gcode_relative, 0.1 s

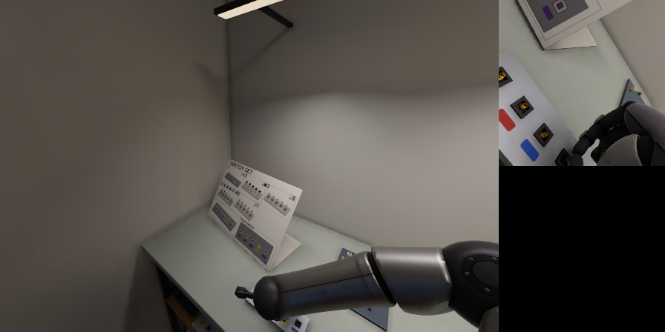R 458 -73 25, -5 -7 -100, 84 -55 0, 0, tips 15 30 90, 16 43 92, 5 36 61, -8 34 54. Base. Camera 144 6 562, 93 7 -36, 7 -100 0

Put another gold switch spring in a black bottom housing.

G91 G1 X0.1 Y0.0 Z-1.0 A0.0 B0.0 C0.0 S0.3
